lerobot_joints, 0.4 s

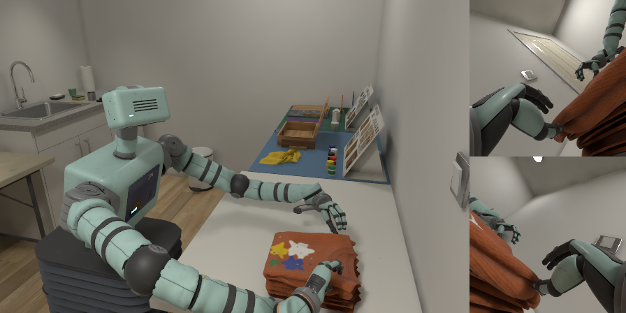R joints 93 54 -102 56 32 59 37, 723 -151 110, 40 72 -56, 28 49 83, 30, tips 13 18 104, 18 61 105, 3 61 106. L joints 65 28 -15 55 135 -54 -66, 732 85 103, 42 -71 -56, -28 49 -83, 30, tips 13 -18 104, 18 -61 105, 3 -60 105. Torso joints 146. Base. Camera 709 -875 690, -27 89 -35, 96 28 -3
{"right_j1.pos": 93.3, "right_j2.pos": 54.2, "right_j3.pos": -101.8, "right_j4.pos": 56.2, "right_j5.pos": 31.9, "right_j6.pos": 59.5, "right_j7.pos": 36.6, "right_grip.pos": 37, "right_thumb_x.pos": 12.7, "right_thumb_y.pos": 18.1, "right_thumb_z.pos": 104.4, "right_index_x.pos": 17.7, "right_index_y.pos": 60.6, "right_index_z.pos": 105.4, "right_middle_x.pos": 3.3, "right_middle_y.pos": 60.7, "right_middle_z.pos": 105.6, "left_j1.pos": 64.5, "left_j2.pos": 28.3, "left_j3.pos": -15.3, "left_j4.pos": 55.1, "left_j5.pos": 135.2, "left_j6.pos": -54.1, "left_j7.pos": -65.8, "left_grip.pos": 37, "left_thumb_x.pos": 12.7, "left_thumb_y.pos": -18.0, "left_thumb_z.pos": 104.3, "left_index_x.pos": 17.7, "left_index_y.pos": -60.5, "left_index_z.pos": 105.2, "left_middle_x.pos": 3.3, "left_middle_y.pos": -60.4, "left_middle_z.pos": 105.4, "t1.pos": 146.0, "forward.pos": 0.0, "left.pos": 0.0, "turn_left.pos": 0.0}

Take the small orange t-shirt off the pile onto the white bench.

{"right_j1.pos": 93.0, "right_j2.pos": 53.5, "right_j3.pos": -101.5, "right_j4.pos": 55.2, "right_j5.pos": 31.8, "right_j6.pos": 60.1, "right_j7.pos": 36.3, "right_grip.pos": 37, "right_thumb_x.pos": 12.9, "right_thumb_y.pos": 17.9, "right_thumb_z.pos": 104.4, "right_index_x.pos": 17.7, "right_index_y.pos": 60.6, "right_index_z.pos": 105.4, "right_middle_x.pos": 3.3, "right_middle_y.pos": 60.8, "right_middle_z.pos": 105.5, "left_j1.pos": 64.8, "left_j2.pos": 28.0, "left_j3.pos": -15.2, "left_j4.pos": 54.4, "left_j5.pos": 135.3, "left_j6.pos": -54.2, "left_j7.pos": -66.1, "left_grip.pos": 37, "left_thumb_x.pos": 12.8, "left_thumb_y.pos": -17.7, "left_thumb_z.pos": 104.3, "left_index_x.pos": 17.7, "left_index_y.pos": -60.6, "left_index_z.pos": 105.1, "left_middle_x.pos": 3.3, "left_middle_y.pos": -60.4, "left_middle_z.pos": 105.3, "t1.pos": 146.0, "forward.pos": 0.0, "left.pos": 0.2, "turn_left.pos": 0.0}
